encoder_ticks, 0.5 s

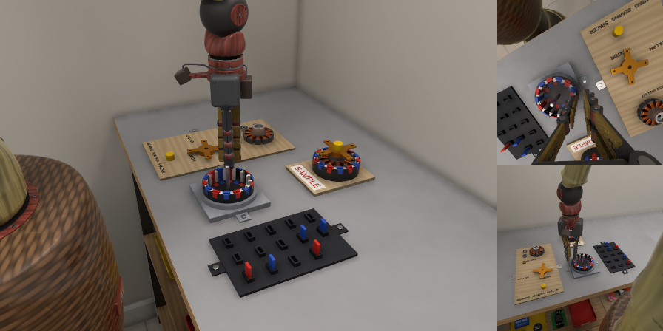R joints -33 8 37 107 0 28 44, 408 244 63, 0 -1 -100, 18 98 -1, 14. Torso joints 260. Camera 335 -479 471, 13 85 -51, 99 -16 -1
1673,2137,2469,3271,2043,2362,2544,14,260

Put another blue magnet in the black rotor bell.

1829,2098,2445,3286,2049,2408,2719,14,261
